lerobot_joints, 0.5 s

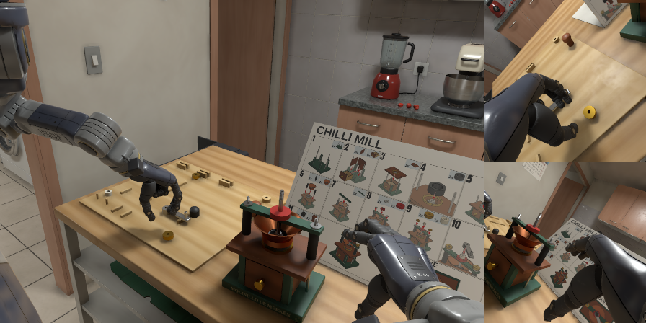R joints 37 51 -50 46 115 -81 -85, 580 -140 1034, 5 65 -75, 26 72 64, 96, tips 15 -12 123, 21 106 124, 4 106 125, -13 107 122, -28 104 102. L joints 100 52 -134 129 0 -75 72, 338 247 950, 0 -1 -100, -94 -34 0, 34, tips 15 -22 124, 23 -72 125, 6 -72 125, -10 -40 66, -22 -39 60. Torso joints 702. Base. Camera 269 -473 1392, 31 86 -40, 94 -33 3
{"right_j1.pos": 36.6, "right_j2.pos": 51.1, "right_j3.pos": -50.2, "right_j4.pos": 45.9, "right_j5.pos": 115.0, "right_j6.pos": -80.6, "right_j7.pos": -85.0, "right_grip.pos": 100, "right_thumb_x.pos": 14.9, "right_thumb_y.pos": -12.0, "right_thumb_z.pos": 123.1, "right_index_x.pos": 21.1, "right_index_y.pos": 105.7, "right_index_z.pos": 124.2, "right_middle_x.pos": 3.9, "right_middle_y.pos": 106.3, "right_middle_z.pos": 125.3, "right_ring_x.pos": -12.5, "right_ring_y.pos": 106.7, "right_ring_z.pos": 121.6, "right_little_x.pos": -28.1, "right_little_y.pos": 104.4, "right_little_z.pos": 102.2, "left_j1.pos": 99.9, "left_j2.pos": 51.5, "left_j3.pos": -133.6, "left_j4.pos": 129.5, "left_j5.pos": -0.1, "left_j6.pos": -74.7, "left_j7.pos": 71.6, "left_grip.pos": 36, "left_thumb_x.pos": 15.1, "left_thumb_y.pos": -22.2, "left_thumb_z.pos": 124.1, "left_index_x.pos": 23.4, "left_index_y.pos": -71.5, "left_index_z.pos": 125.1, "left_middle_x.pos": 6.0, "left_middle_y.pos": -71.5, "left_middle_z.pos": 125.4, "left_ring_x.pos": -10.1, "left_ring_y.pos": -40.1, "left_ring_z.pos": 66.0, "left_little_x.pos": -21.6, "left_little_y.pos": -38.6, "left_little_z.pos": 59.6, "t1.pos": 702.5, "forward.pos": 0.0, "left.pos": 0.0, "turn_left.pos": 0.0}

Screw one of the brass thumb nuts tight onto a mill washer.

{"right_j1.pos": 36.7, "right_j2.pos": 51.0, "right_j3.pos": -50.2, "right_j4.pos": 46.1, "right_j5.pos": 115.0, "right_j6.pos": -80.6, "right_j7.pos": -85.0, "right_grip.pos": 100, "right_thumb_x.pos": 14.9, "right_thumb_y.pos": -12.0, "right_thumb_z.pos": 123.1, "right_index_x.pos": 21.1, "right_index_y.pos": 105.6, "right_index_z.pos": 124.3, "right_middle_x.pos": 3.9, "right_middle_y.pos": 106.3, "right_middle_z.pos": 125.3, "right_ring_x.pos": -12.6, "right_ring_y.pos": 106.7, "right_ring_z.pos": 121.6, "right_little_x.pos": -28.1, "right_little_y.pos": 104.3, "right_little_z.pos": 102.2, "left_j1.pos": 90.7, "left_j2.pos": 49.4, "left_j3.pos": -137.3, "left_j4.pos": 121.1, "left_j5.pos": -5.6, "left_j6.pos": -73.3, "left_j7.pos": 81.9, "left_grip.pos": 27, "left_thumb_x.pos": 15.0, "left_thumb_y.pos": -26.2, "left_thumb_z.pos": 124.1, "left_index_x.pos": 23.4, "left_index_y.pos": -67.5, "left_index_z.pos": 125.1, "left_middle_x.pos": 6.0, "left_middle_y.pos": -66.5, "left_middle_z.pos": 125.4, "left_ring_x.pos": -10.2, "left_ring_y.pos": -40.1, "left_ring_z.pos": 65.7, "left_little_x.pos": -21.3, "left_little_y.pos": -38.6, "left_little_z.pos": 59.6, "t1.pos": 702.7, "forward.pos": 0.0, "left.pos": 0.0, "turn_left.pos": 0.0}
